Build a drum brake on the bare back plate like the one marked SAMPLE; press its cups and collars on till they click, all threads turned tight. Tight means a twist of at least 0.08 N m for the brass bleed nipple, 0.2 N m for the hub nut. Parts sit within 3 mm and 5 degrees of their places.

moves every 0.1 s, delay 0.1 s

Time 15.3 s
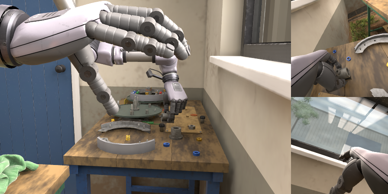C511 R500510330572567519569432476096t515488623i526605624m505606625r484606622l460602603e370506339 L523568505485598510451484586009t514471624i522439626m505456566r488459559l473461554e442499512

L491495560504468499500t504480494i499520492m500500499
L491496561503468498500t504479493i498521491m500500498r500499499l500499499
L491497560502469496500
L490499563502468495500t505477492i498523490r500499499l500499499
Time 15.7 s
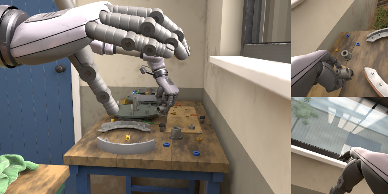C511 R500510330572567519569432476096t515488623i526605624m505606625r484606622l460602603e370506339 L520566526483598507422482560008t513470624i522439626m505456565r488458558l472461553e435489523

L489500564502469494500
L489501565501469492500
L489504564501471491500
L489511556500475491500
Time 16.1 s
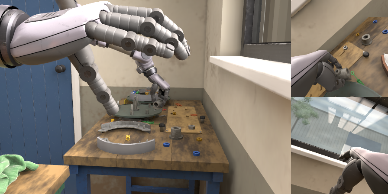C511 R500510330572567519569432476096t515488623i526605624m505606625r484606622l460602603e370506339 L515566556491600501401491514008t513470624i522439626m505456564r488457557l472460552e430477532

L491517544500481492500
L494514525500489495500t506478492m500499499r500500499l500500499
L498506509501496498500
hold
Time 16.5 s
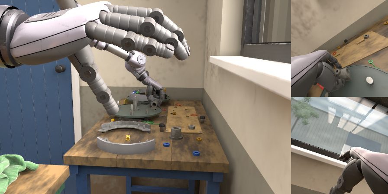C511 R500510330572567519569432476096t515488623i526605624m505606625r484606622l460602603e370506339 L513571571500600500400500490008t513470624i522439626m505455563r488457556l472460551e432480530

L500501499
hold
hold
L500501500499498499500
